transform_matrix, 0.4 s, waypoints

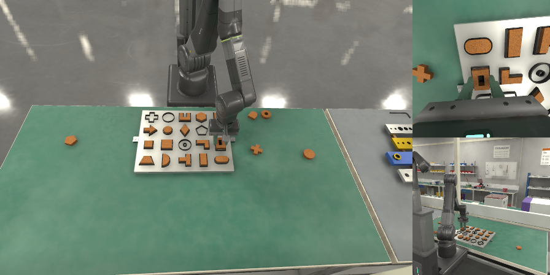R 437 103 45, -1 0 -100, 0 -100 0, 35. Base. Camera 1004 -47 853, -59 9 -80, 6 100 7
matrix: 1.000 0.005 -0.008 0.437 0.005 -1.000 -0.001 0.103 -0.008 0.001 -1.000 0.045; gripper: 0.035
base: 0.000 0.000 0.000

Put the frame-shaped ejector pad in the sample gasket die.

matrix: 1.000 0.012 -0.005 0.437 0.012 -1.000 -0.003 0.103 -0.005 0.003 -1.000 0.041; gripper: 0.050
